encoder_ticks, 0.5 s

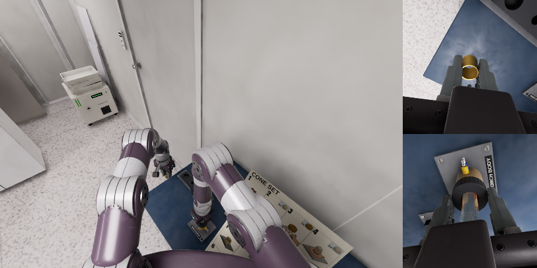R joints -38 74 -11 115 18 1 157, 344 32 85, 1 1 -100, -68 74 0, 50. L joints 5 66 11 70 0 32 -26, 545 236 127, 1 0 -100, -35 -94 0, 23. Torso joints 923. Base. Camera 26 9 953, 71 6 -70, 8 -100 0
1618,2896,1920,3358,2256,2054,3834,50,2110,2799,2176,2848,2047,2409,1753,23,923,0,0,2048

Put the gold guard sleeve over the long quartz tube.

1617,2896,1919,3359,2249,2055,3841,63,2110,2799,2176,2847,2047,2409,1753,0,923,0,0,2048
